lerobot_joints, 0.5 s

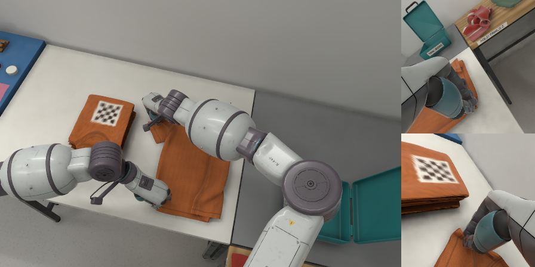R joints -35 142 59 94 84 -36 31, 871 -119 21, 0 0 -100, 87 50 0, 0, tips 19 49 153, 25 65 155, 6 63 154. L joints 113 30 -80 114 96 -60 -25, 562 -133 22, -1 -6 -100, 25 97 -6, 0, tips 20 -51 153, 32 -58 153, 6 -62 155. Torso joints 271. Base. Camera 295 -201 986, 47 -8 -88, -3 -100 7
{"right_j1.pos": -35.2, "right_j2.pos": 141.5, "right_j3.pos": 58.8, "right_j4.pos": 93.6, "right_j5.pos": 84.5, "right_j6.pos": -36.4, "right_j7.pos": 31.2, "right_grip.pos": 0, "right_thumb_x.pos": 18.9, "right_thumb_y.pos": 49.0, "right_thumb_z.pos": 153.2, "right_index_x.pos": 25.3, "right_index_y.pos": 64.8, "right_index_z.pos": 155.1, "right_middle_x.pos": 6.0, "right_middle_y.pos": 63.1, "right_middle_z.pos": 154.0, "left_j1.pos": 113.0, "left_j2.pos": 29.6, "left_j3.pos": -79.9, "left_j4.pos": 114.1, "left_j5.pos": 96.0, "left_j6.pos": -60.2, "left_j7.pos": -24.8, "left_grip.pos": 0, "left_thumb_x.pos": 20.4, "left_thumb_y.pos": -51.0, "left_thumb_z.pos": 153.1, "left_index_x.pos": 32.1, "left_index_y.pos": -58.1, "left_index_z.pos": 153.5, "left_middle_x.pos": 5.7, "left_middle_y.pos": -61.7, "left_middle_z.pos": 155.4, "t1.pos": 271.1, "forward.pos": 0.0, "left.pos": 0.0, "turn_left.pos": 0.0}

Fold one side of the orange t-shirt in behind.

{"right_j1.pos": -35.0, "right_j2.pos": 140.6, "right_j3.pos": 59.4, "right_j4.pos": 93.3, "right_j5.pos": 87.9, "right_j6.pos": -36.5, "right_j7.pos": 26.1, "right_grip.pos": 0, "right_thumb_x.pos": 24.3, "right_thumb_y.pos": 75.7, "right_thumb_z.pos": 142.7, "right_index_x.pos": 29.1, "right_index_y.pos": 44.3, "right_index_z.pos": 146.7, "right_middle_x.pos": 6.6, "right_middle_y.pos": 55.0, "right_middle_z.pos": 149.9, "left_j1.pos": 113.6, "left_j2.pos": 29.1, "left_j3.pos": -79.7, "left_j4.pos": 113.8, "left_j5.pos": 96.4, "left_j6.pos": -61.1, "left_j7.pos": -24.2, "left_grip.pos": 0, "left_thumb_x.pos": 24.0, "left_thumb_y.pos": -76.4, "left_thumb_z.pos": 142.9, "left_index_x.pos": 28.7, "left_index_y.pos": -43.7, "left_index_z.pos": 146.8, "left_middle_x.pos": 6.7, "left_middle_y.pos": -51.6, "left_middle_z.pos": 150.3, "t1.pos": 270.9, "forward.pos": 0.0, "left.pos": 0.0, "turn_left.pos": 0.0}
